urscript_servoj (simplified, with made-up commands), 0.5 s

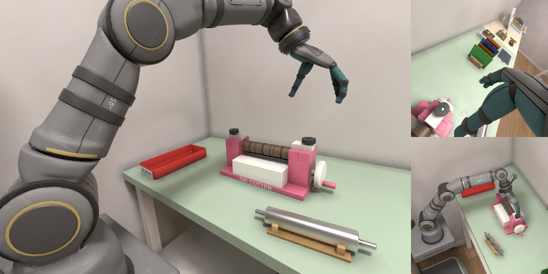R joints 21 27 7 57 -31 82 81, 532 -221 261, 16 10 -98, -4 -99 -11, 81, tips 13 -10 103, 18 89 104, 3 90 105. Torso joints 499. Base. Camera 21 -308 313, 74 62 -28, 62 -78 -8
servoj([0.3743, 0.4700, 0.1193, 0.9937, -0.5475, 1.4228, 1.4089])
rq_move(0)
set_thumb([0.013, -0.010, 0.103])
set_index([0.018, 0.089, 0.104])
set_middle([0.003, 0.090, 0.105])
set_torso([0.499])
set_base([0.000, 0.000, 0.0000])

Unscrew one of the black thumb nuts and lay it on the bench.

servoj([0.2271, 0.6143, 0.0437, 0.9540, -0.6427, 1.3778, 1.2989])
